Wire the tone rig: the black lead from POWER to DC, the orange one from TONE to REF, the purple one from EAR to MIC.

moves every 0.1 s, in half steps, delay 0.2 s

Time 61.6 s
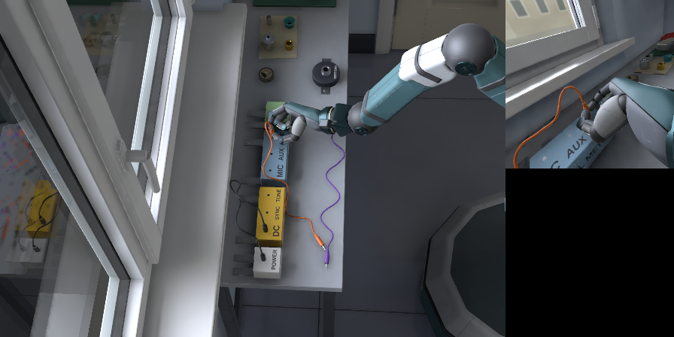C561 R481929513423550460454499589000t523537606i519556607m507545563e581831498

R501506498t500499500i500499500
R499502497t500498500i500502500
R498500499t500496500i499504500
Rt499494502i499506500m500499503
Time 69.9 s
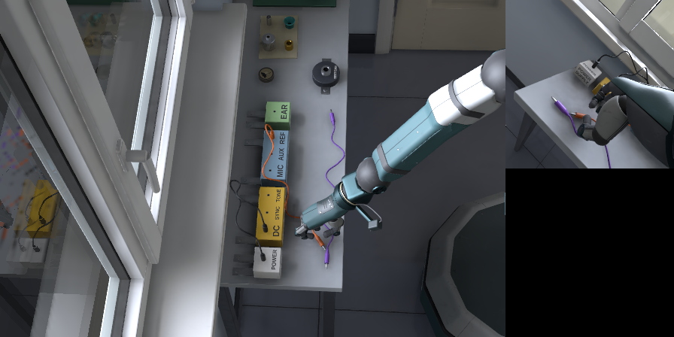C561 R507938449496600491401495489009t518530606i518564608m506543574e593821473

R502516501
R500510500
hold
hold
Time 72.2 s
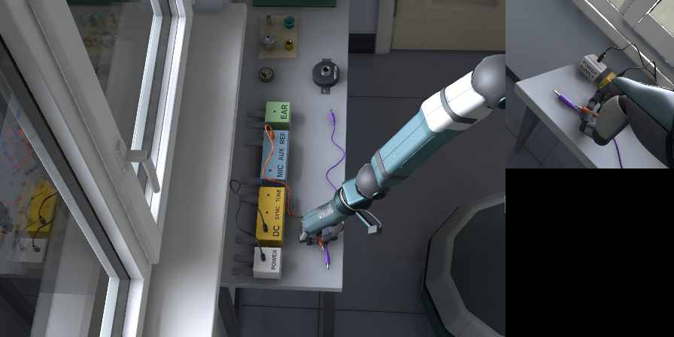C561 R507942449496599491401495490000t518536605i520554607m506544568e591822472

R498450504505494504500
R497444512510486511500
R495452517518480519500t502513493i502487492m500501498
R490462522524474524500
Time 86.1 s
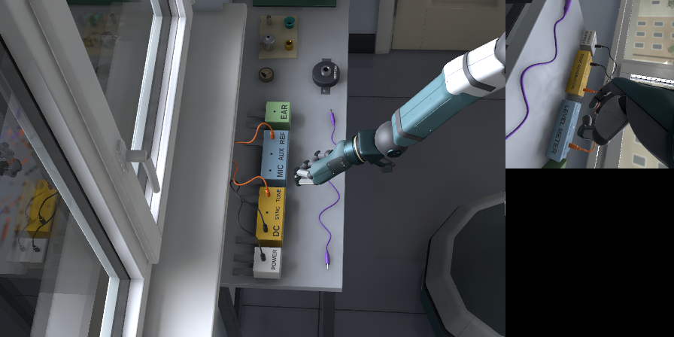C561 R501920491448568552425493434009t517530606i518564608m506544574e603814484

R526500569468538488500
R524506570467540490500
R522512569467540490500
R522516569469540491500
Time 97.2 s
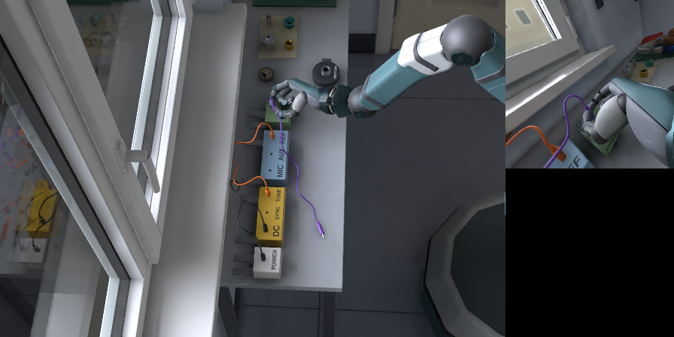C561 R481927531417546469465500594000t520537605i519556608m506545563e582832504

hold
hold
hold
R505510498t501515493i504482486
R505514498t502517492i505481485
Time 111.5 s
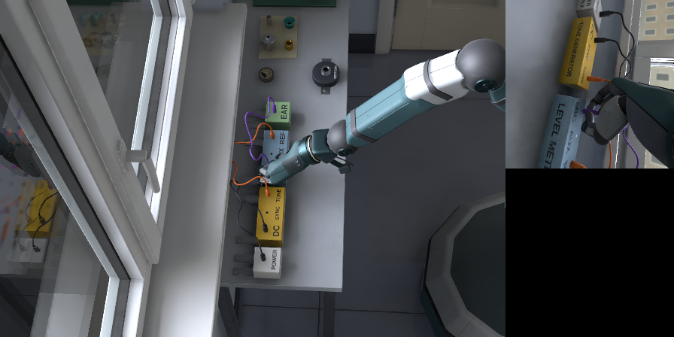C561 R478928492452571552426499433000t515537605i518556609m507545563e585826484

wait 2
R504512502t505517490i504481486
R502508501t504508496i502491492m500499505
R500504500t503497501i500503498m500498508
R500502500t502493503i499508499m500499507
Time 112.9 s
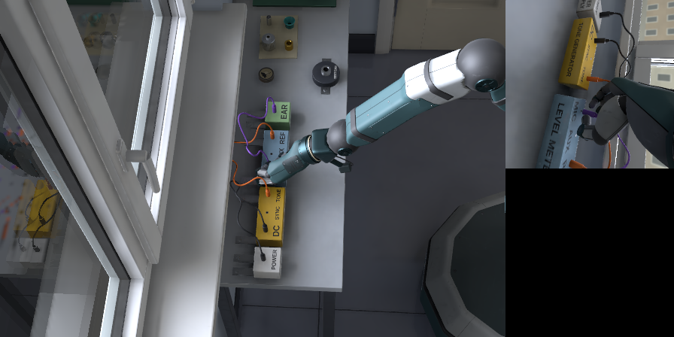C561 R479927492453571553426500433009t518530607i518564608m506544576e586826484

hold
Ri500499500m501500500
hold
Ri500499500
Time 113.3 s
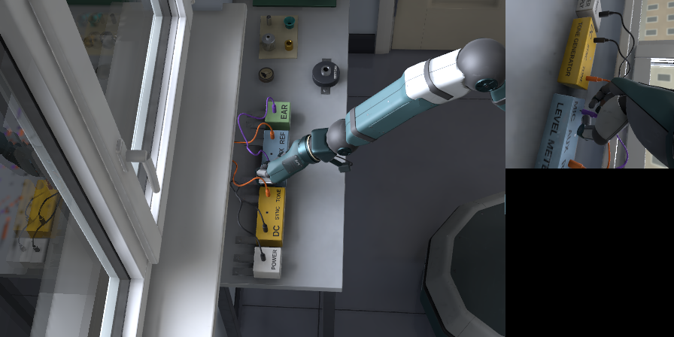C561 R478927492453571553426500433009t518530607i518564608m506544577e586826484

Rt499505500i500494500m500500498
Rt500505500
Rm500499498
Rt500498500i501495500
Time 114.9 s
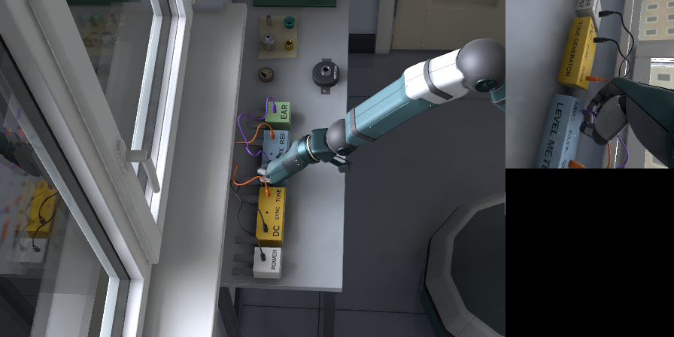C561 R478927492453571552426500433000t517536605i519555608m507545569e585826484

Rt502513493m500500497
R499504502t503518489i505481485m500500497
R499508502t503520488i505479484
R500514500m500500497
R500520500
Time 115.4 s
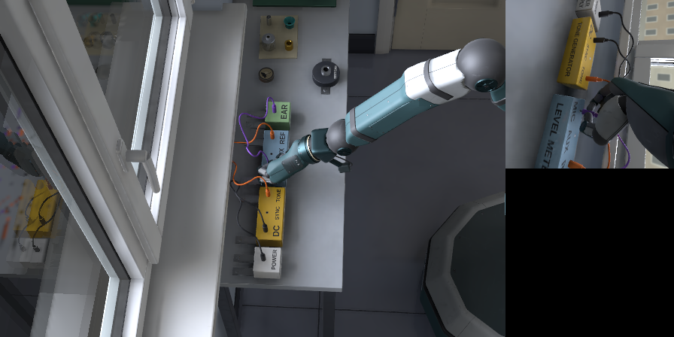C561 R478927492453571552426500433000t517536605i519554609m507545565e585826484

R499524502
hold
hold
hold
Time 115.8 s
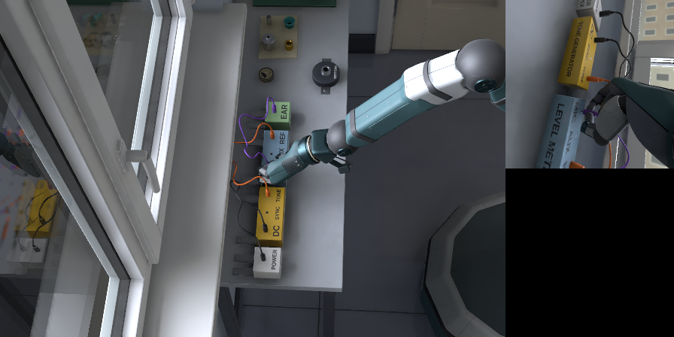C561 R478928492452570552426499433000t516536605i519555609m507545563e585826484

hold
R504520502
R508520501
R505520502
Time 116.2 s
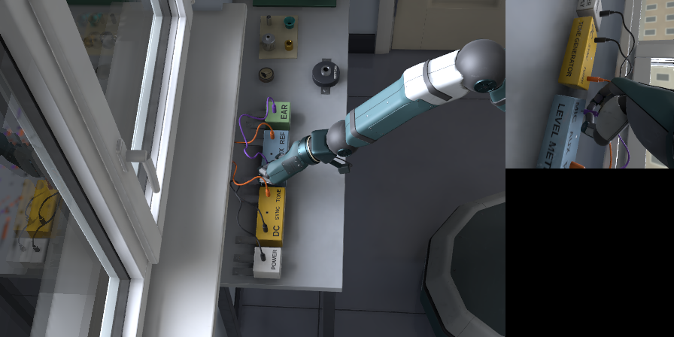C561 R478928492452570552426499433000t515536605i519555609m507545563e585826484

R502518505
R500518504
R499518502
R501518498
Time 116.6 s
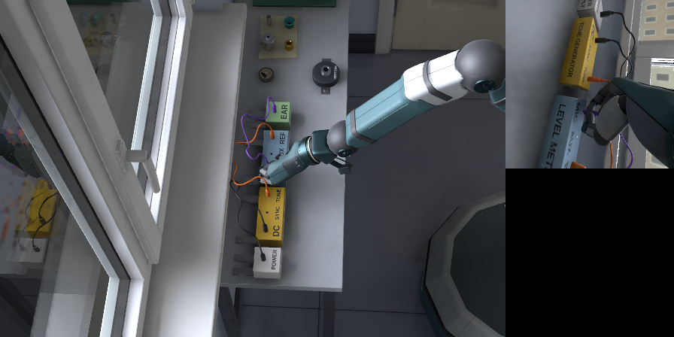C561 R478929492452570552426499433000t515537605i519555609m507545563e585826484

R503518497
R504518500
R503518503
hold
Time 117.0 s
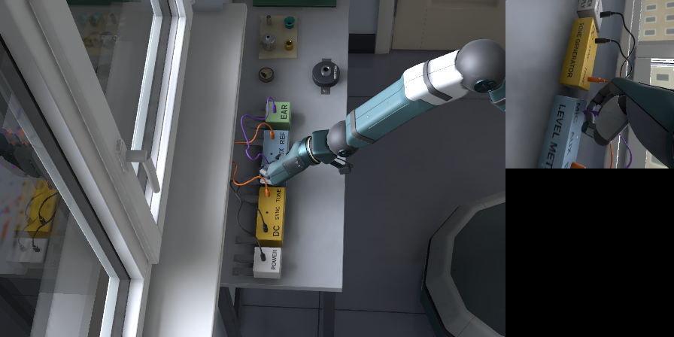C561 R478929491452570552426499433000t515537605i519555609m507545563e585826484

hold
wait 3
R502512501t503510495i503488493
R502508501t499500500i500499500
R500504500t500498500i500502500
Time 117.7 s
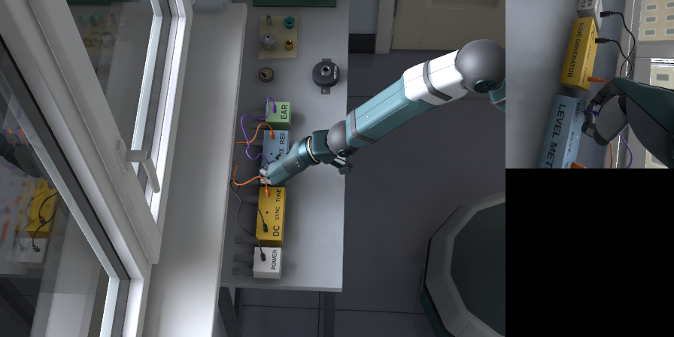C561 R478929491452571552426499433000t515536605i519555609m507545563e585826484

R500502500t500496500i500504500
Rt501496501
R499500502501500503500t500497500
R499496502502500510500
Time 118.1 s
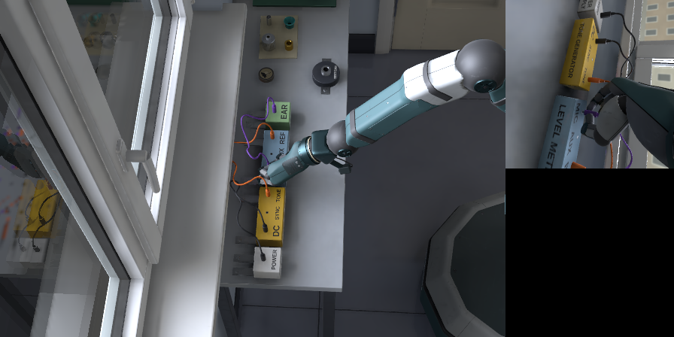C561 R478929491453571552426500433003t515533605i518558609m507545563e585826484

R498494504503498517500t500501500i499503499m500499503
R499494502504498521500t502502501m500499507
R501496503504498521500i500502499m500498507
R502496501505498522500t502501501m500499507
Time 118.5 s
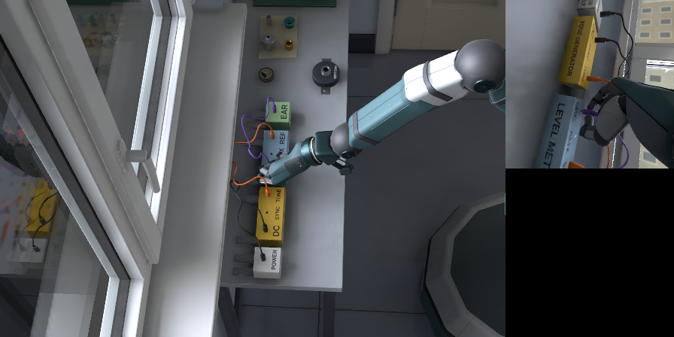C561 R478927492445564553427493432004t515533605i518561608m507544565e585826484

R502498501505498522500m500500505
R502498501504498521500
R500498500503500519500t501500500m500501502
R500500500501500512500
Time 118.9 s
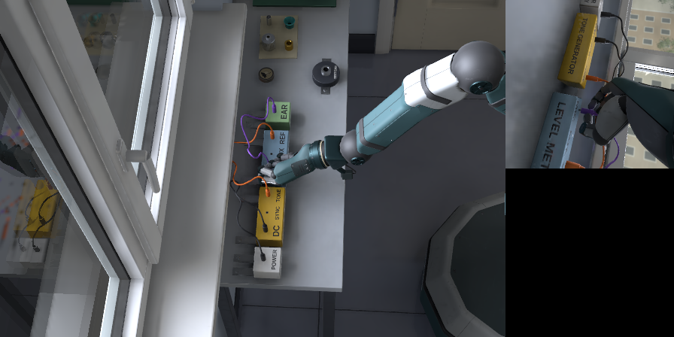C561 R478926492435553554430484431003t517534606i518561608m507543573e583828484

Rm500500501
hold
hold
Rt500504500i500495500
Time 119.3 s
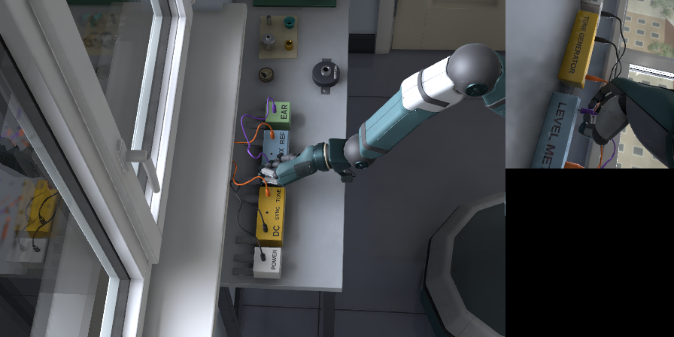C561 R478926492432549554431480431004t518534606i518561608m507543574e582829484

hold
Ri500495500
Rt500498500
Rt501503498i501495497m500500499
Rt501509495i502490494m500500497
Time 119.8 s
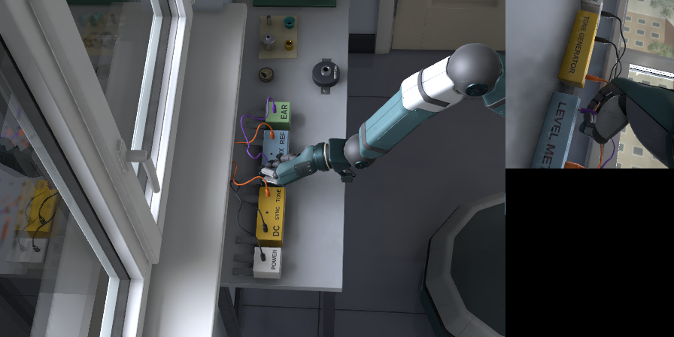C561 R478926492432549554431480431000t517536607i518557609m507543574e582829484

Rt502515492i503486491
Rm500500497
Rm500500497
Rm500500497
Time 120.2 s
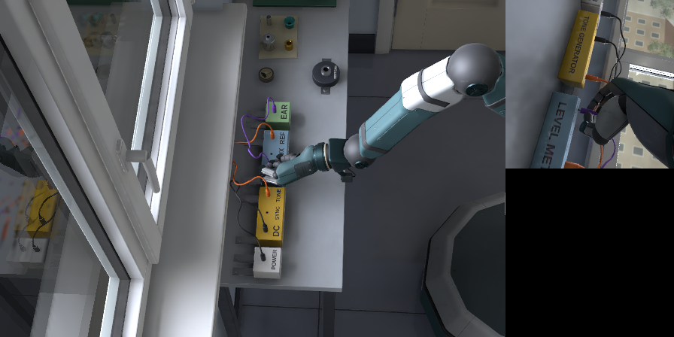C561 R478926492432549554431480431000t517536606i519554607m507543571e582829484

Rm500500497
Rm500500497
hold
R500502500t503519488i503484489m500500497
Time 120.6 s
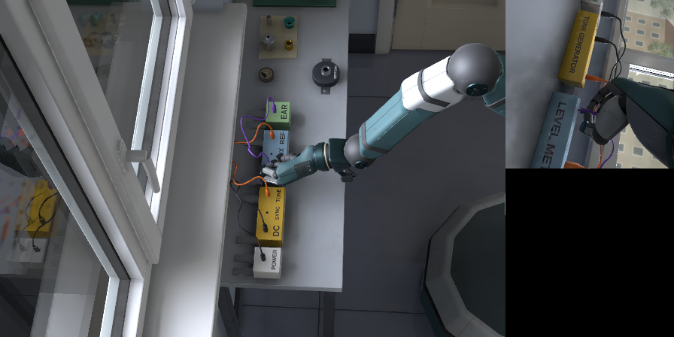C561 R478926492432549554431481431000t517536606i519554607m507543568e582829484

R500504500t503521487i504483488
R502510501t504521486i504482487m500501498
R500516500t504521486m500501498
R500518500
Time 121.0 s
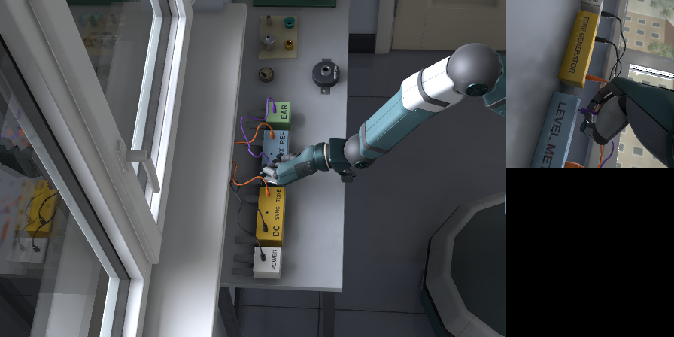C561 R478926492432549554431480431000t517536606i519554607m507543564e581829484

R500516500501500498500
hold
hold
hold
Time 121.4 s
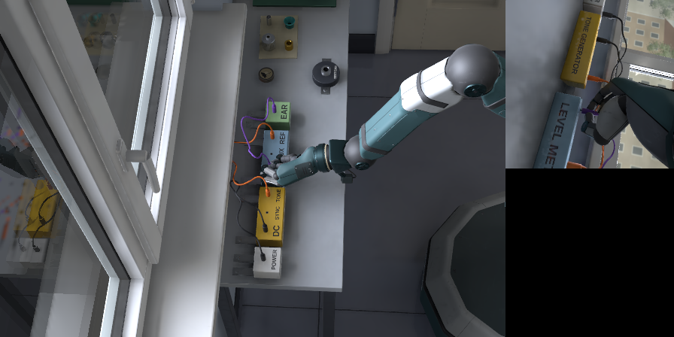C561 R478927492432549554431480431000t515537606i519555607m507544563e581830484

hold
R499516502
R499520502
hold
hold
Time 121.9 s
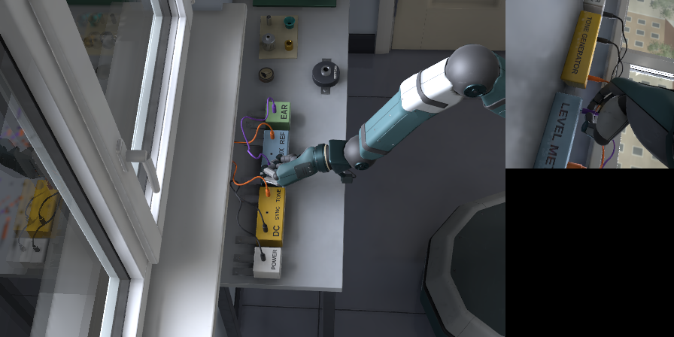C561 R478928492432549554431481431000t515537606i519554607m507544563e580830484

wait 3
R500508500t503511494i502490494
R500506500t500501500i500499500
R500504500t500498500i500502500
R500502500t500496500i499504500
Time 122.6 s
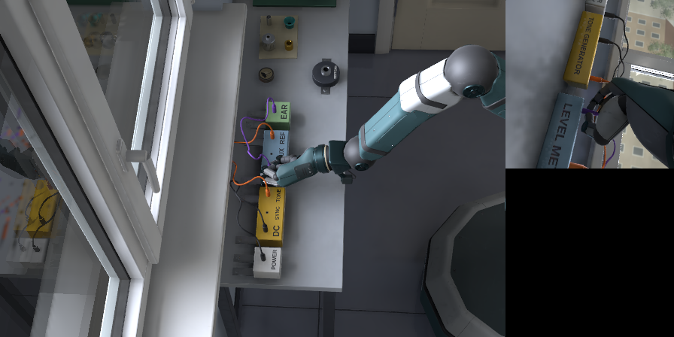C561 R478928492432549554431481431000t515536606i520554607m507544563e580830484

R499500502
R500498500
R503496499i499502500m500500501
R506492496t501501500i499502500m500499506
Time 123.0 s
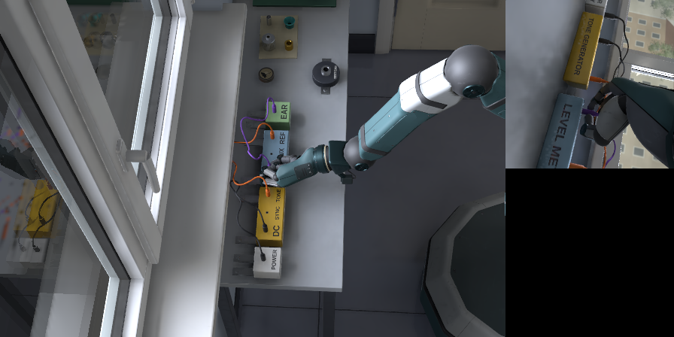C561 R478928492432549554431481431004t515532606i519558607m507544563e581830484

R513484490500498500500t502501500
R519478487i500502501m500500506
R533478490501498494500m499500506
R544478495499500488500
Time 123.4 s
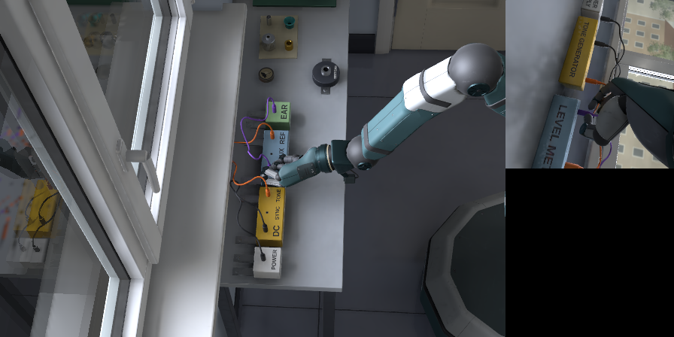C561 R481925490431549554431481430004t517533606i518560607m507543569e584827484

R559472500494502484500m500500504
R566468503489506484500
R561468505482510487500
R547474508477512492500
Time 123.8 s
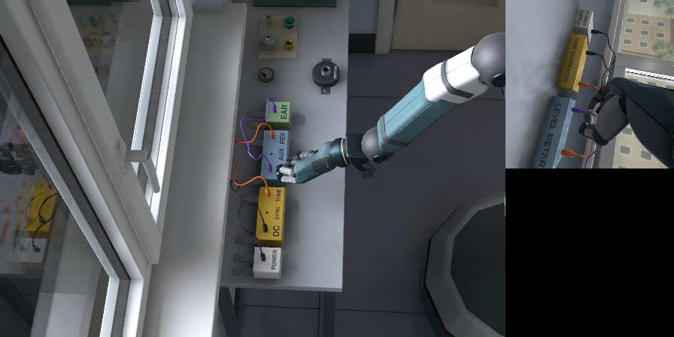C561 R493919490437558552429485431004t517533606i518561608m506543574e596818484

R534480508480512496500
R525484507484510497500
hold
hold
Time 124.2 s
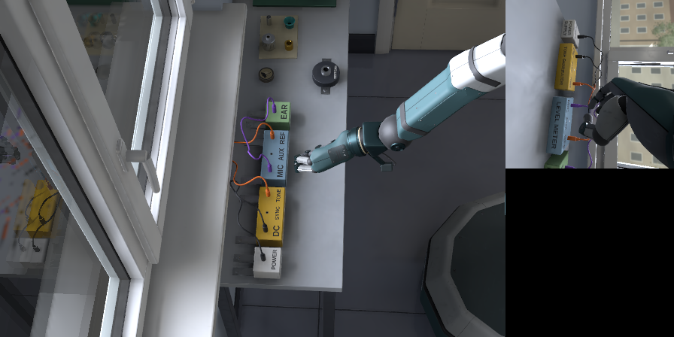C561 R501915490443567548423479439004t517533606i518561608m507543574e604814484

R499500502
hold
hold
hold
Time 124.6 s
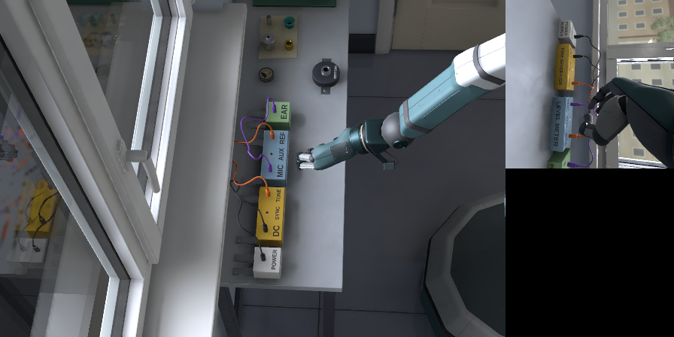C561 R502914491445568548422478441004t517533606i518561608m507543574e606813484

R509496500494502499500t500494501i499506500
R520490500490506498500t499484502i497517500
R529486500488506497500t498481510i497525514
R531486499486508496500t499479516i498521517
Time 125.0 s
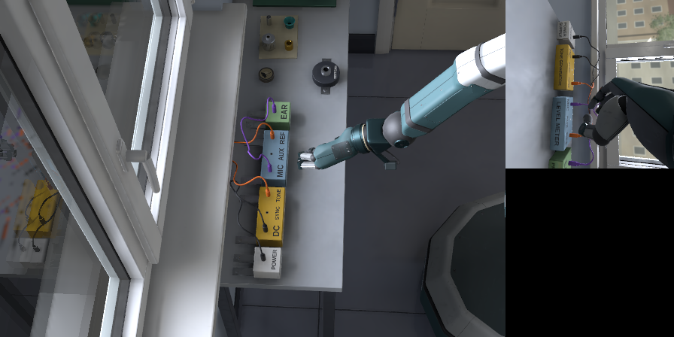C561 R503914491446570546421477443008t517530606i518564608m507543574e607812484

R533484499485508495500t501484515
R538484499483510495500i500505505
R538482499483510495500t500496503
R535484500485510495500t500498501
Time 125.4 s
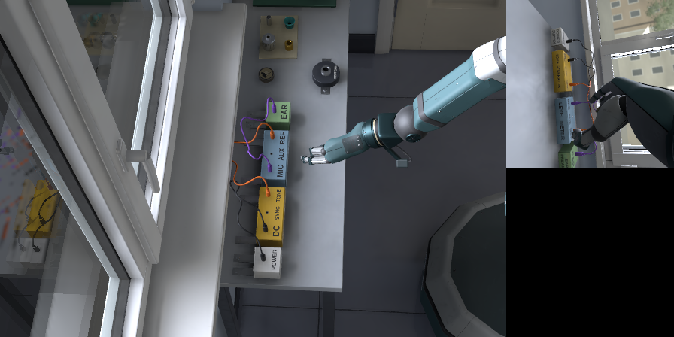C561 R511910490451577541417473451046t517505624i515589625m507543574e618809484

R532486501486508496500t498498500
R529488500487508494500
R522488501489506495500t499499500
R517492501493504497500
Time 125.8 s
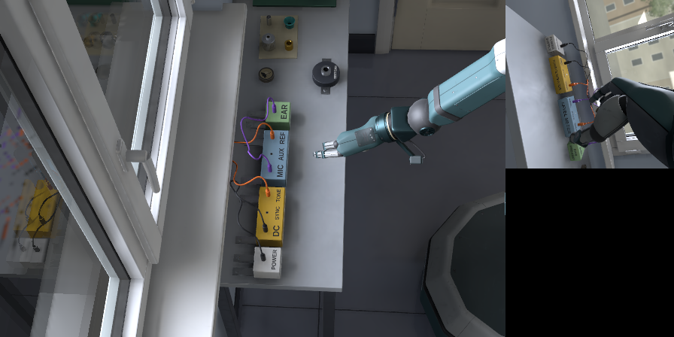C561 R519907490456583535413471460049t515503624i515591626m507543574e627806484

R510496502496502498500
R502498501
hold
hold
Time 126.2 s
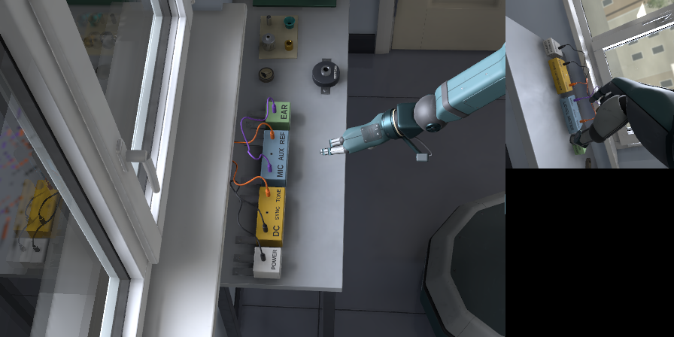C561 R521906490458585533412471463049t515503625i515591626m507543574e630806484

hold
hold
hold
hold
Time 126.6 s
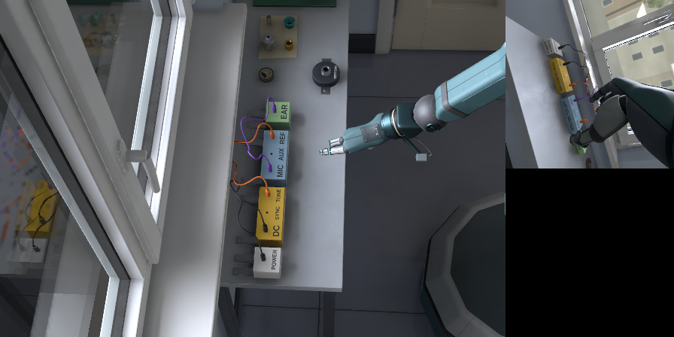C561 R521906490458585533412471463049t515503625i515591626m507543574e630806484

hold
hold
hold
hold
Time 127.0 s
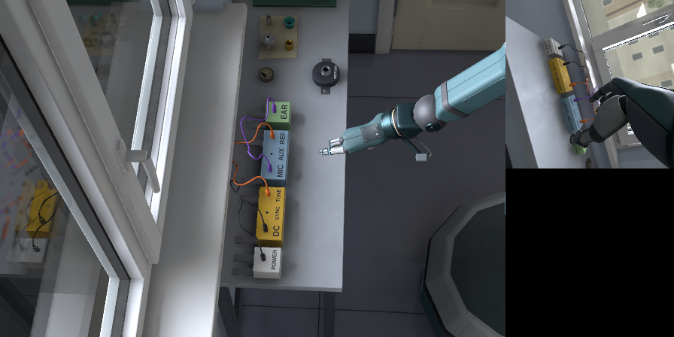C561 R521906490458585533412471463049t515503625i515591626m507543574e630806484

done
